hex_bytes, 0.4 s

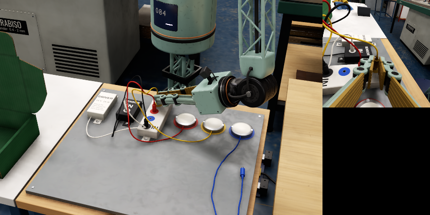R -2 790 1143, -76 42 49, 54 0 84, 11. Base. Camera 853, -1 59 81, 100 1 0

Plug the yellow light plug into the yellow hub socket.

7B180682E800800800FFF800800800
